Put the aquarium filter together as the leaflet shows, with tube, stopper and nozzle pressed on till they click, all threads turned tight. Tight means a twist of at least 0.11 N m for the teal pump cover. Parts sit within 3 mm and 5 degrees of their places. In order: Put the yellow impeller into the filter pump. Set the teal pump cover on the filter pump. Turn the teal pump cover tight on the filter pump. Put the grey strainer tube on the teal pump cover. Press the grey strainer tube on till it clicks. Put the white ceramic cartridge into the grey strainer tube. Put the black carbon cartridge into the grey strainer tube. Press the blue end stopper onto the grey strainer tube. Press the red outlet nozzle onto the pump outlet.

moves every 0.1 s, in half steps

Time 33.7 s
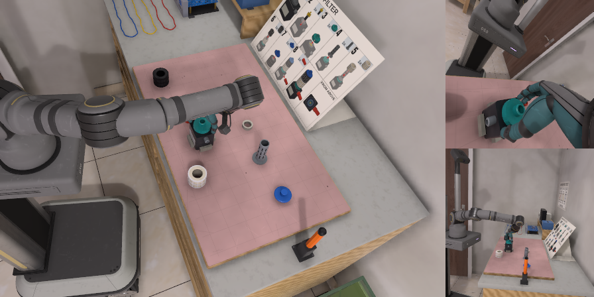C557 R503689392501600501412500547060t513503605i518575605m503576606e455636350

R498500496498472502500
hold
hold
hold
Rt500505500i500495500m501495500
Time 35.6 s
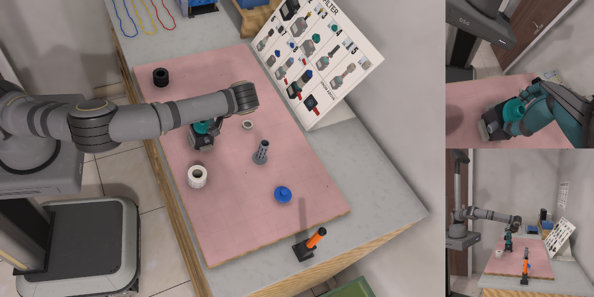C557 R503689392500600499427500568042t513512604i518566605m503566606e453633346

R500498500502632500500e423440405
R500500500502634500500
R500500502502634500500
R500500502502634500500
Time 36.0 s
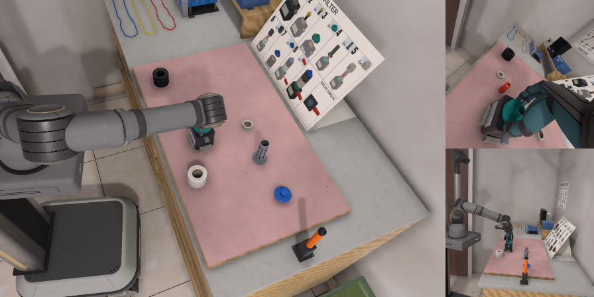C557 R503689392500600500508500600042t513511604i518566605m503566606e440622332

R500500502502634500500
R500500502500632500500
R500504500500628500500
R502502498500616500500
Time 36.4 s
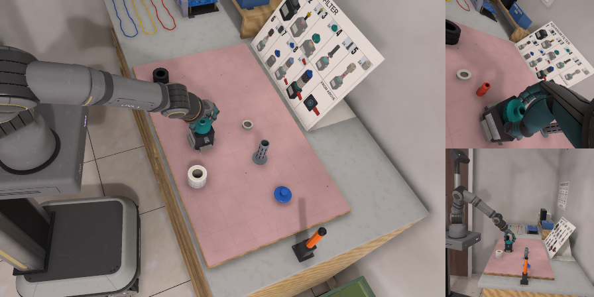C557 R503689393499600500577501564042t512511604i518565605m503566605e427602343

R502500498500592498500
R502500498500572500500e470462615
R502500498498558500500
R500500498498554500500
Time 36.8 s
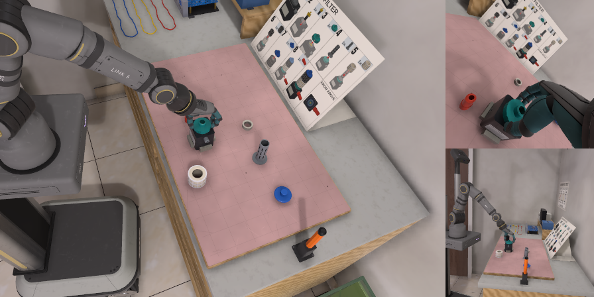C557 R503690393500600501597500524042t513511604i518565605m503566605e421593364

R500500498498554500500e481494582
R500500498498558500500
R502500498498562500500
R502498498498564500500
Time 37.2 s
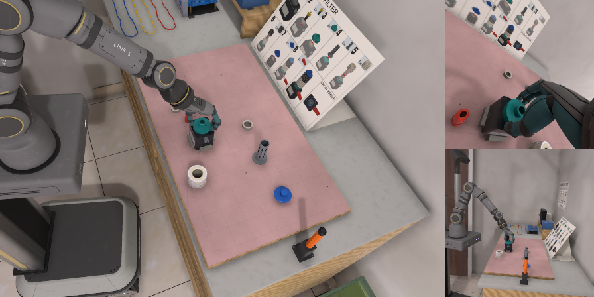C557 R503689393500600502599500489042t512512604i518566605m503566605e418593378

R504498498498572500500
R504500498496594502500
R504500498496616502500
R502500498496628500500
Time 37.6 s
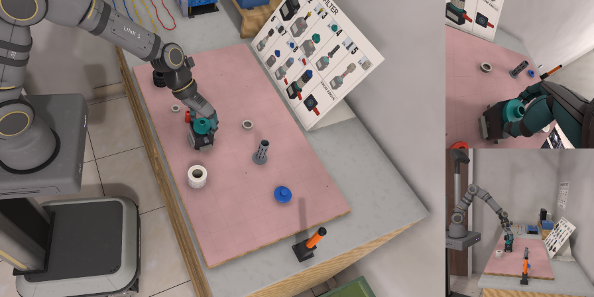C557 R504689392500600501577501436042t513512604i518566605m503566605e420596387

R502500496498632500500
R500500496498632500500
R500500496498628502500
R500500498498612502500
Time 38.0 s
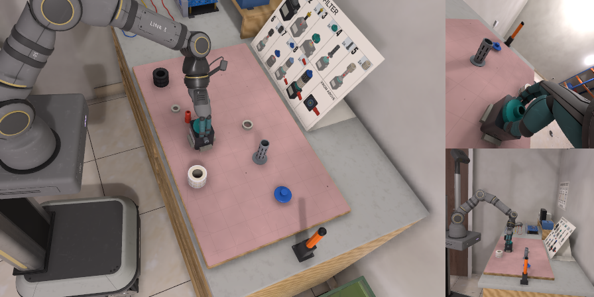C557 R504689392501600500508500400042t512511604i518565605m503566605e429606398

R500500498500596502500
R498500498500580502500
R498500498500572502500
R498500498500564502500t504514499m500494499
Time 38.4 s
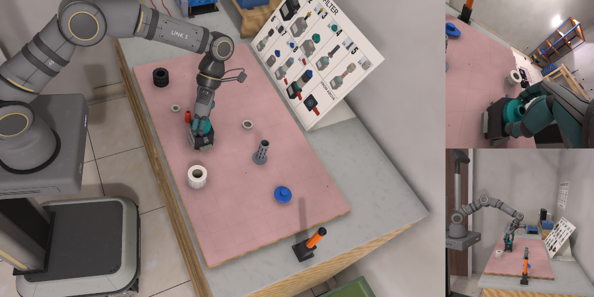C557 R504689392500600500464500407042t510512604i518565605m504566605e439617400

R498500498502558500500
R498500498502552500500t506514499
R496500500502544500500
R498500500
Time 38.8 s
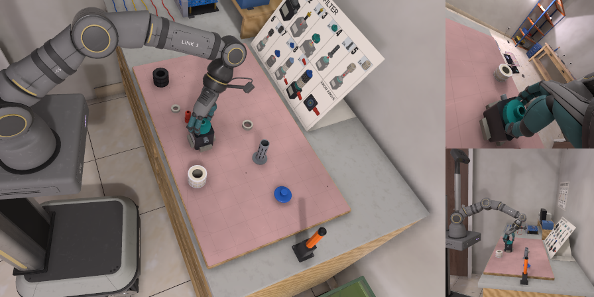C557 R504689391500600500435500424042t509512604i519564605m504566606e444623398

R498500500500512500500t508514498
hold
Rt510514498
hold
Rt507509499i498495499m500496499
R500498500t501501500i500499500m500499500
Rt499499500i500501500m500501500
Rt499499500i500501500m500502500
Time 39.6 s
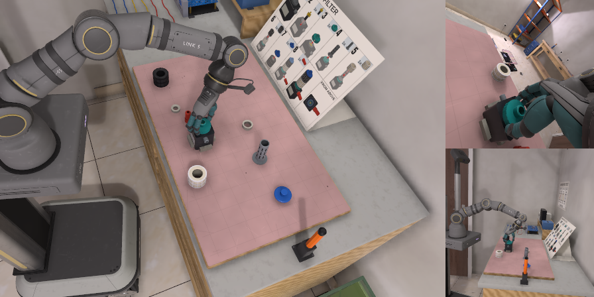C557 R504689391500600500433500426045t509510604i520566605m504568606e445624397

Rt500498500i500502500m500502500
Rt500497500i500502500m500503500
R500490498t501493500i499508500m500507500
R500466498t503494500i498510500m500507500
R508446495498494498500i498507500
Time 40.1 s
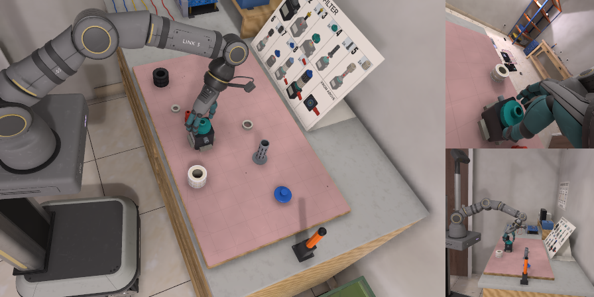C557 R504688392500600500432500426056t509505604i519573606m504574606e445623397

R525440488495476492500t503498500
R548450475491456485500
R573464463488438479500
R592476455485428473500
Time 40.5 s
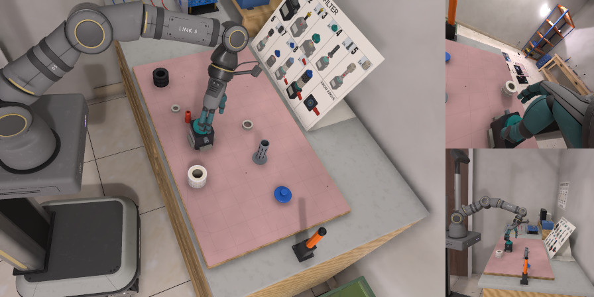C557 R513678387510599496455501411061t512503604i518576605m504576606e443620397

R602488452487422471500
R606496452491422469500
R602506452495424468500
R592514457499430470500
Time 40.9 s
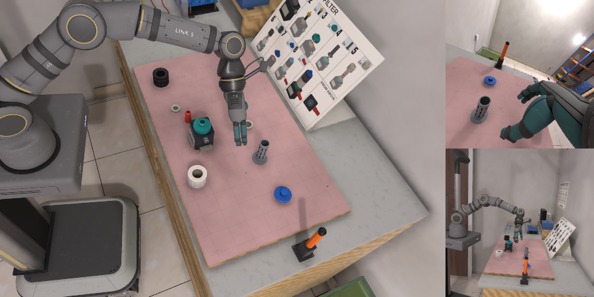C557 R532678379528596500499500400061t512503604i518576605m504576606e441616396

R571522467502442476500
R548522479502458482500
R525516490
R512506497501490494500
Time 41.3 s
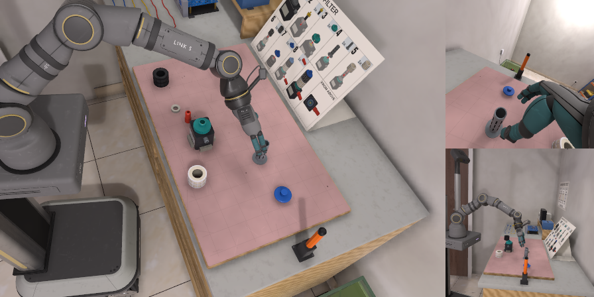C557 R540681376536593509523500403061t512503604i518576605m504576606e440614393

hold
hold
R500500498
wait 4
R514514503t500505500i500496500m499496500
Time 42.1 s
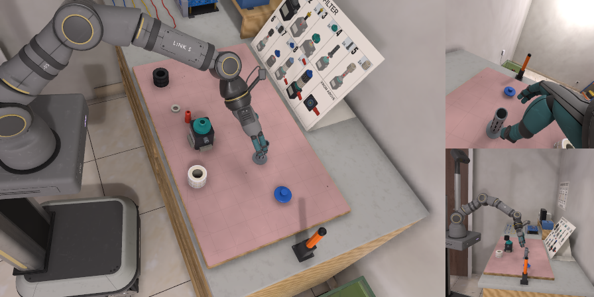C557 R541681376537592509523500403061t512503604i518576605m504576606e440613393

R527530508500498500500t500511500i500491500m499490500
R531542509t500513500i500489500m500488500
R525542506t500506500i500493500m500493500
R516536503t501504500i500498500m500499499
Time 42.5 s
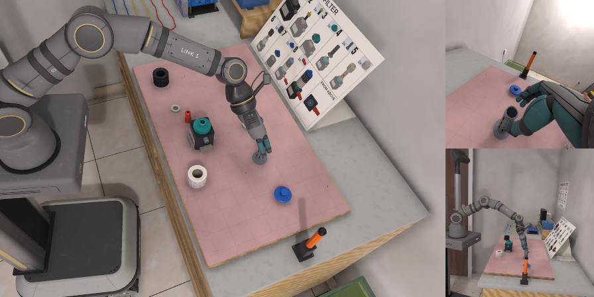C557 R545687378537593509524500403040t512514604i518566606m503565606e445619393

R510526501t500499500i500498500m500497500
R506514499m500499500
R502506500t500503500i500496500m500497500
Rt500502500
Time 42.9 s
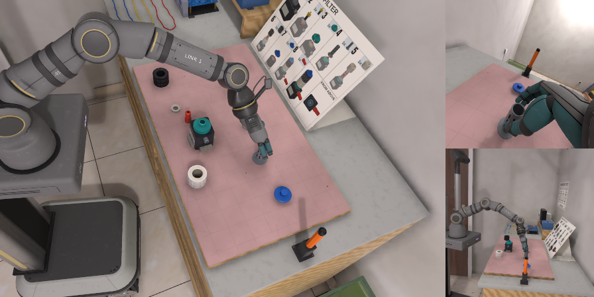C557 R546691378537592509524500403038t513513604i518564606m503564606e446622394

hold
Rt500506499i500496499m500497499
Rt500504500i500497500m500496500
Rt500504500i500495500m500495500
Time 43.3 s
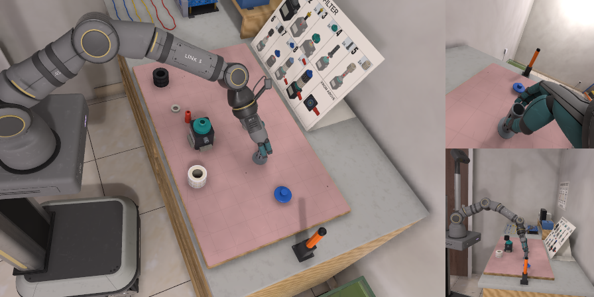C557 R546691378537592510524500403029t513519604i518560605m503560605e446622394

Rt500503500i500496500m500496500
Rt500504500i500495500m500495500
Ri500495500m500495500
Rt500504500i500495500
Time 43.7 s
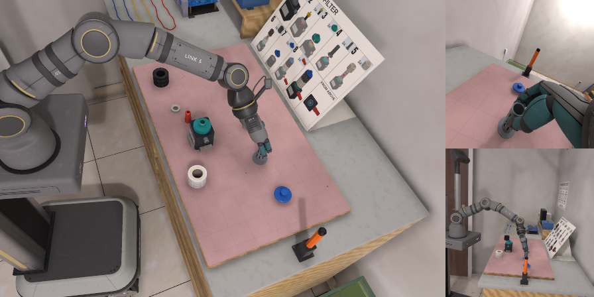C557 R546691378537592510524500403022t513521604i518555605m503556605e446622394

Rt500499500i500495500m500501500
Rt500503499i500498499m500499499
Rt500508498i500497498m500498499
Rt501511497i500496498m500496499
